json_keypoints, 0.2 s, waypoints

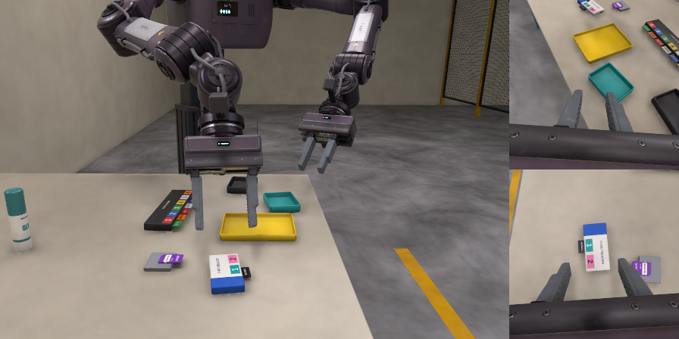R 724 -371 64, 45 -21 -87, -41 -91 1, 64. L 592 -97 75, 33 -69 -64, -90 -43 0, 32. Camera 1196 -629 294, -81 52 -28, 54 84 0
{"right": {"points": [669.3, -345.4, 168.1, 741.0, -332.6, 63.9, 706.1, -409.1, 64.5]}, "left": {"points": [552.2, -14.3, 151.6, 568.2, -108.5, 74.5, 615.0, -86.3, 74.6]}}

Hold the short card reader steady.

{"right": {"points": [669.2, -345.7, 168.0, 740.9, -333.1, 63.8, 705.9, -409.5, 64.4]}, "left": {"points": [552.2, -14.2, 151.6, 568.3, -108.3, 74.5, 615.0, -86.2, 74.6]}}
